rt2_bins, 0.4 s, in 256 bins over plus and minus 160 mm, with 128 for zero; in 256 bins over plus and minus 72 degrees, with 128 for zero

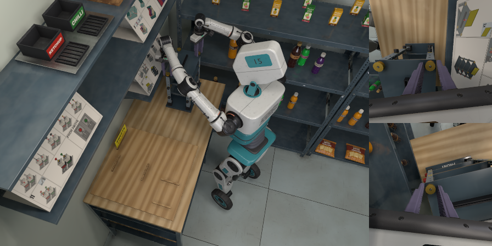R 568 -105 334, 0 0 -100, -7 100 0, 34. L 583 166 334, 0 -1 -100, 82 57 0, 34. Base. Camera -399 1019 1727, 39 -39 -83, -72 -69 -1

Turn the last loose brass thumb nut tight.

0 128 128 128 128 128 150 255 128 128 128 129 128 149 255 128 128 128
